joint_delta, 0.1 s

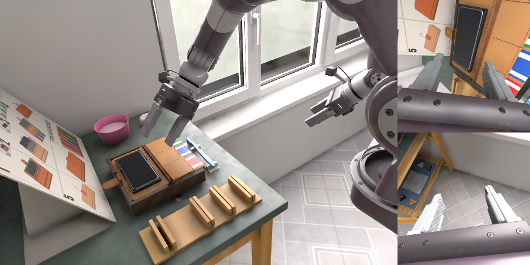R joints 9 46 36 107 148 53 -8, 461 -158 -10, 62 33 -71, 48 -88 1, 69. L joints 1 34 43 61 124 -57 36, 519 355 122, 0 70 -72, -2 -72 -70, 66. Torso joints 703. Base. Camera -34 528 499, 74 -38 -56, -53 -84 -12

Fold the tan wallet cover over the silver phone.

R500500500500500500500501 L428519510496506463565504 B500500500
